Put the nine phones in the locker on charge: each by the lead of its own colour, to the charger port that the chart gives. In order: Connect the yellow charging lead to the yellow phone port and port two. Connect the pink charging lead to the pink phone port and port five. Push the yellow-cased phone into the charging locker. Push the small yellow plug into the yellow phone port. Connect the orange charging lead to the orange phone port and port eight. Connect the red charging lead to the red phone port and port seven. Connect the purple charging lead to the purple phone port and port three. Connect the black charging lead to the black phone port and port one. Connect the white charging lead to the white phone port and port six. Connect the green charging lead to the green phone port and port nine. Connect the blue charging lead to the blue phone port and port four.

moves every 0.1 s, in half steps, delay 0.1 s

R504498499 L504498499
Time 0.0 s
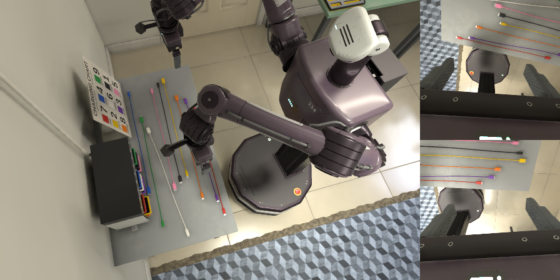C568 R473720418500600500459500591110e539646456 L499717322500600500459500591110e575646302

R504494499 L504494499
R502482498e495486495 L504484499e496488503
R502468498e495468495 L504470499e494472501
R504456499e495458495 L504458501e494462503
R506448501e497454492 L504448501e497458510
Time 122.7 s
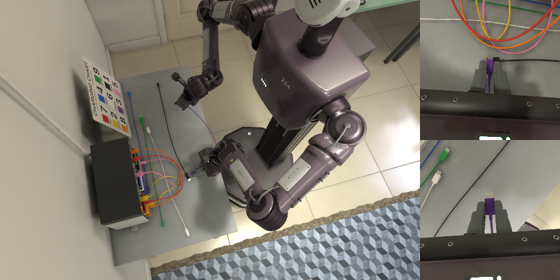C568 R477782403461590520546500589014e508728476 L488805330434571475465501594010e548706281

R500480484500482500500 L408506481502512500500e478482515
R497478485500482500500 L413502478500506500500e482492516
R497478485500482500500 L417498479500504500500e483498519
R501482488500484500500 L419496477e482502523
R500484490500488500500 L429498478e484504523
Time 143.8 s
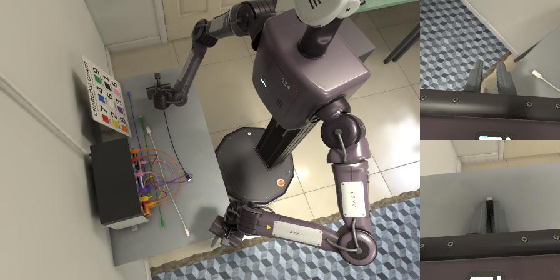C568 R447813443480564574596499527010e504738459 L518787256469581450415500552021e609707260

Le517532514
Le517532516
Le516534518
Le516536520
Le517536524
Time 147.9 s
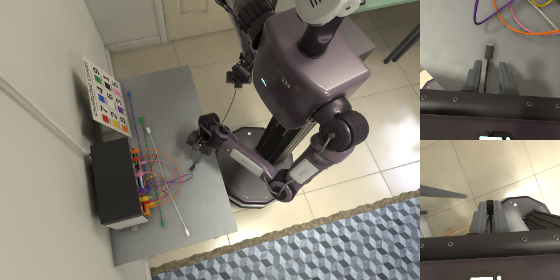C568 R542804446500591542600500499010e524715492 L496804345476588460414500550025e576749307

L494522480
L486542464500502500500
L487542468500504500500
L493532486
L499520496
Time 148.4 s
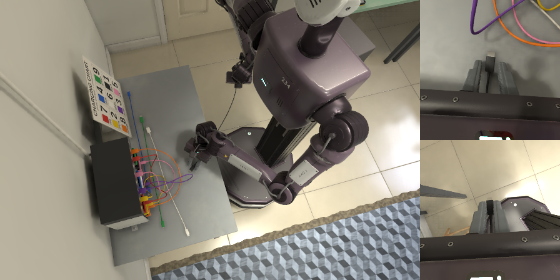C568 R541804446500591542600500499010e524715492 L493811339476588460414500552025e575748305

L502508498
L502502500
hold
hold
L502498498500500500475
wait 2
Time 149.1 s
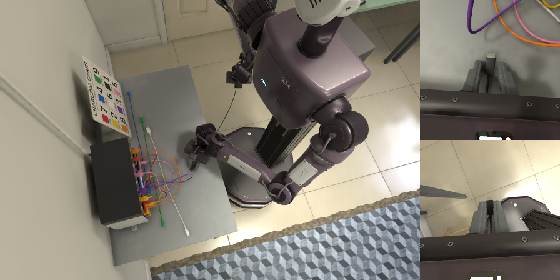C568 R541804446500591542600500499010e524715492 L493814339476588460414500552025e574748305

hold
hold
hold
hold
hold
L512494503
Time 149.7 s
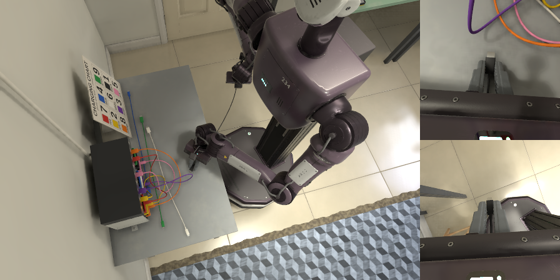C568 R541804446500591542600500499010e524715492 L493814339476588460414500552014e574748305

R498498500500498500500 L521488507
R475494494500488500500 L525486508
R449490488500476500500 L525484508
R432486484500468500500 L521482507
R424484483500462502500 L517478506
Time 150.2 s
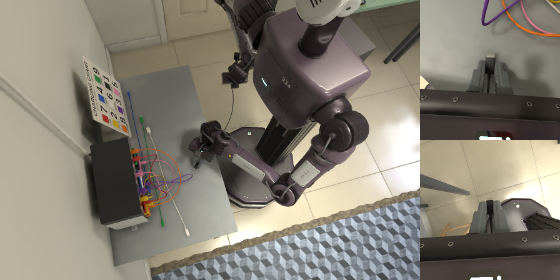C568 R531802444494591542599499515010e521714492 L499810341476588460415500552014e578749304

R422484480500462502500 L505476503
R425484477502462502500 L494476501
R435486471504464501500 L486478497
R441488462503464503500 L483480492
R452490450503462503500 L489478485500502500500
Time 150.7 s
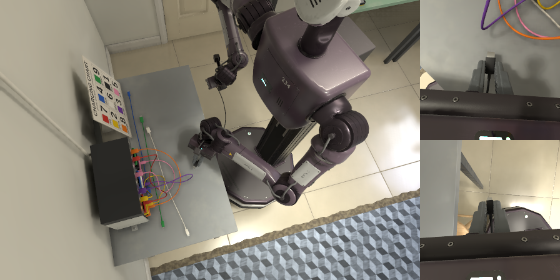C568 R512798436478590538587500549010e515712491 L496804341476588460414500552014e578749305

R462490442507464506500 L501476480
R474492433509466506500 L518478475500504502500
R483492424508464508500 L529480474500504500500
R488494419508464508500 L531482472500504500500
R488494417508464510500 L529482474500504500500
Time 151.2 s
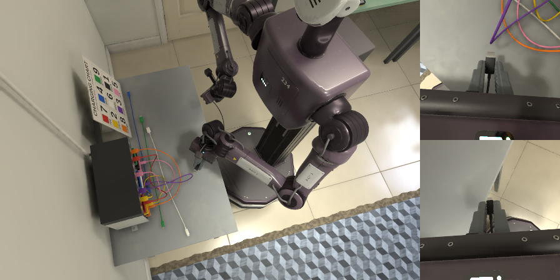C568 R504797417459585534565500576010e506720481 L501798335474589461416500555014e585749300

R488494417508466510500e464546434 L525480471500504500500e536504494
R486494419508466512500e466540433 L522480468500504498500e537506498
R488496417506464512500e471536432 L516480465500504498500
R490496418506464512500e472528432 L513480462
R488494417506466512500e472522432 L511478461500504500500
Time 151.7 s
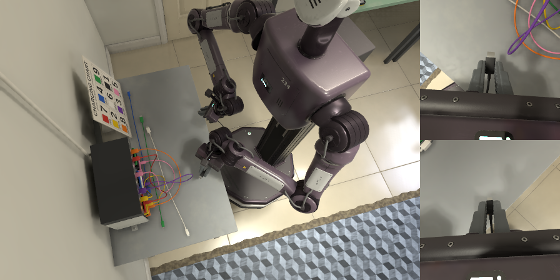C568 R500795394440577523536500593010e498731462 L505793326474589463418500558014e595750298

R488494417504466511500 L509478463502504500500
R488494417501464513500 L507480463502504500500
R488494419501464513500 L505480462500504500500
R483496420501466513500 L503480462500504498500
R475496420499466512500 L500478463500504498500
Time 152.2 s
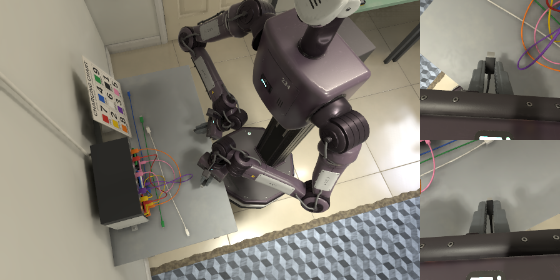C568 R496794372427568502503500600010e490732443 L507787315473590465421500561014e603751301

R456496424500466510500 L500480465500504500500
R434496429501466506500 L502480464500504500500
R417498442500472502500 L502478464500504500500
R408498454498478500500 L502478464500504500500
R410498465498486498500 L500478463500504500500
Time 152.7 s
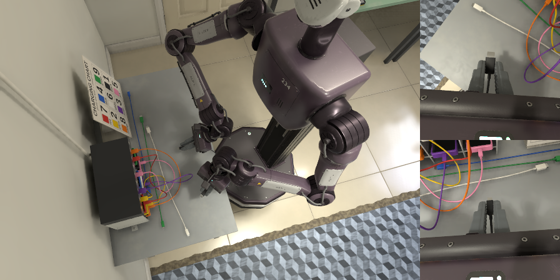C568 R479794354425564482477500597010e480723433 L507782306472590467423500564014e607752305

R412496472500494498500 L502480464500504500500
R415498476500498500500e483466486 L502480464500504500500
R415498476 L502480466500504500500
R423498478 L501482467500504498500
R433498480 L502484474
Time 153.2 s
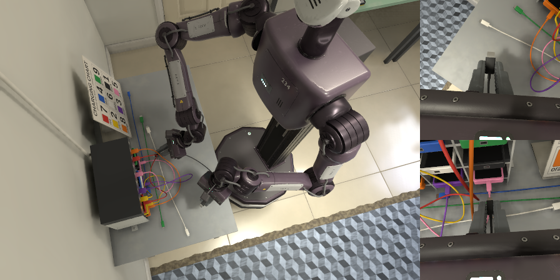C568 R453794346427564479472500596010e474710429 L507777294471591469426500568014e607755316

R444496485 L503488480500502500500
R460496489e495488487 L503490486
R479496495 L504494493
hold
hold
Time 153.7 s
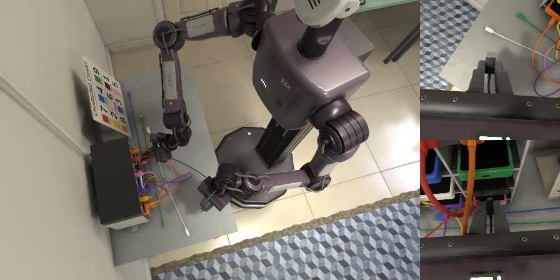C568 R443794343427564478472500596010e473708427 L507775291471591469427500568014e605756319

hold
R502500500
hold
L500498502
hold
hold
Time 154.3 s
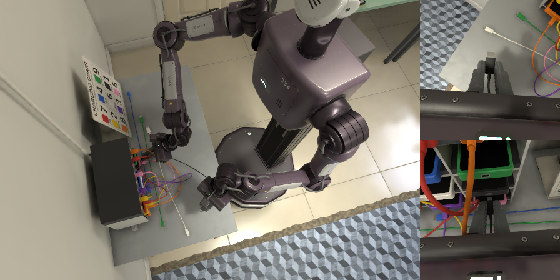C568 R443794343427564478472500596010e473708427 L507775291471591469427500568014e605756318

hold
R498496500
R495496497500498500500
R491496496
R488496497
R486496497
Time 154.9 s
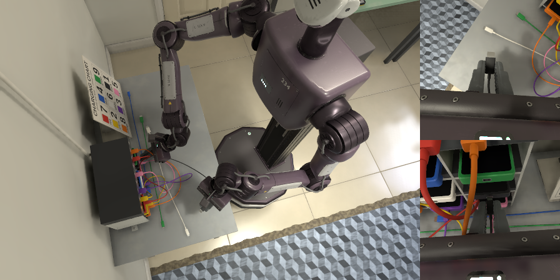C568 R442793342427565478471500596010e472707427 L507775291471591469427500568014e605756318

R482496496
R479496495
R477496495
R477496495499502504500
hold
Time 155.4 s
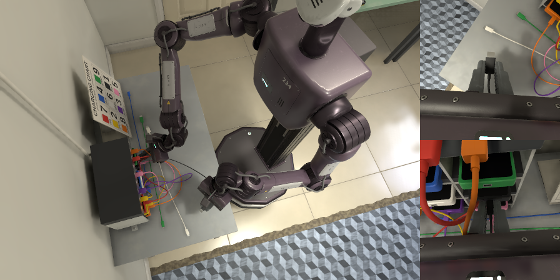C568 R440793341428565478471499596010e473707426 L507775291471591469427500568014e605756318

hold
R494496501
R500498502497502503511
R502498502
R502498500500500502500
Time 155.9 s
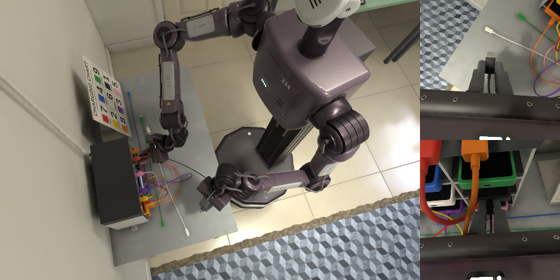C568 R440794341427565478471500596010e473708426 L506775291471591469427500568014e605756318

R502498500
hold
hold
hold
hold
R519484506e499496504 L493490505498508500500
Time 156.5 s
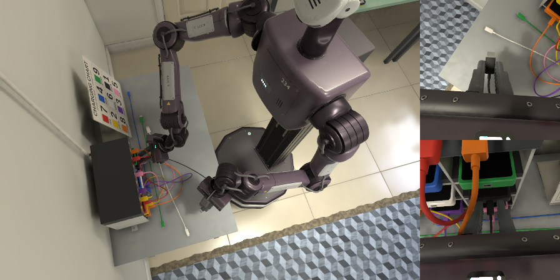C568 R440793341426564478471500596021e472707426 L507775291471591469427500568014e605756318

R542472512 L486480509498516502500
R561474518 L481472512500520502500
R579482524 L476470513500522502500
R590488527 L473470512498522502500
R596494528 L471472512498522502500
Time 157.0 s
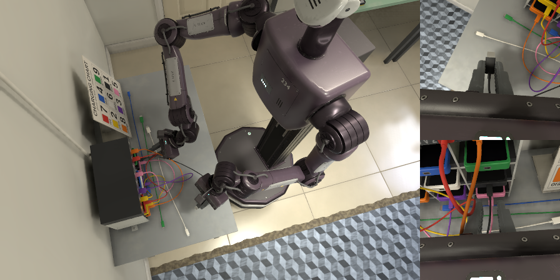C568 R455788346427564478471500596021e474712433 L501769294465590474439500580014e598757325

R599496527 L467474509499522504500
R598496529 L463478508499522504500
R594496538500504500500e529548517 L455482508500524502500
R585498548500510498500e535550526 L448484504500522502500
R556498568501520494500e539542552 L442488503498520502500
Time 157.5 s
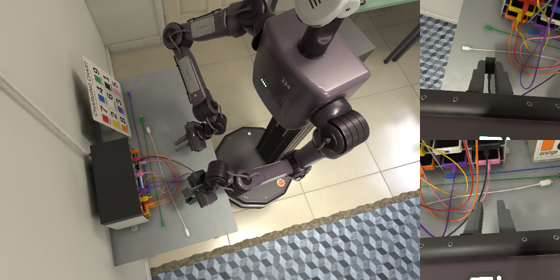C568 R481787355427565479473500596021e482724439 L490763296458589481458499591014e584756331

R526498584502528490500 L441492499498518502500
R498500590502532490500 L444496495500514502500
R480502588500532490500 L446498494500510502500
R474502584500532490500 L449500490
R475500582500534490500 L454502487500502502500
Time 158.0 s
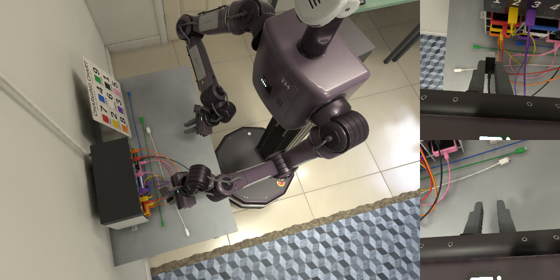C568 R484787376430571498497500600021e490727457 L475762295456589486471500596014e574753327

R477500583498534489500 L458504486
R477500583498534491500 L460506487
R477498583498532491500 L466508488
R478500579496532491500 L474510490
R481500565497526493500 L479510493
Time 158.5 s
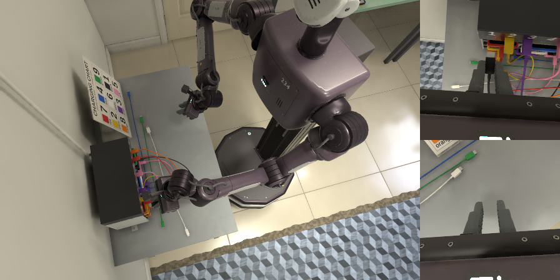C568 R476787401442579520532500595021e507723480 L462764291455588486471500596014e566748317

R487498546499518496500 L483510494
R495498523498510498500 L491506496
hold
hold
L504498499
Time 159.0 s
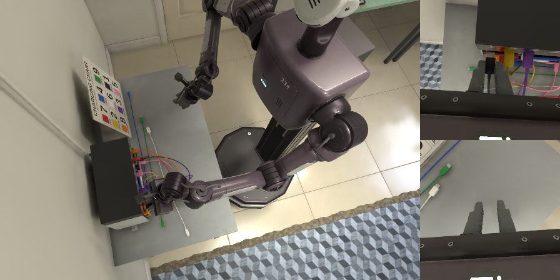C568 R473788410447581525543500590021e513723483 L458766290455588486471500596014e565747315

hold
hold
L504498499
R504498499 L505498497
hold
hold
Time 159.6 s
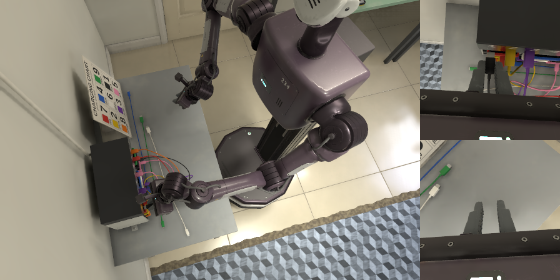C568 R473788410447581525543500590021e513723483 L459766290455588486471500596014e565747315

hold
L498500500502500500500
L494500499
L491498496
L491498496
L487498495
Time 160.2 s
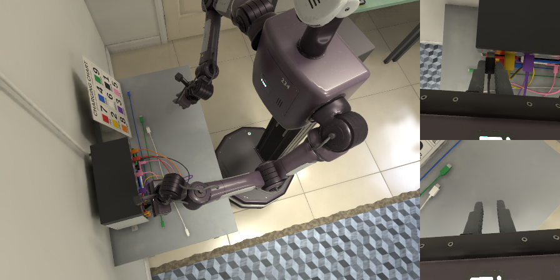C568 R473788410447581525543500590021e513723483 L457767289455588487471500596014e563746315

L481498494
L479498493
L479498493
hold
hold
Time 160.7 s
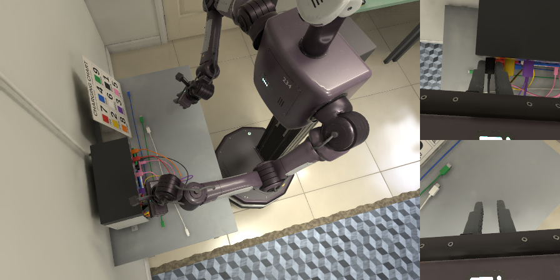C568 R473787410447581525543500590021e513723483 L455767289457589487471500596014e560744314

hold
L487496495
L489494495
L487494495
R500500500 L485496493
L483498494
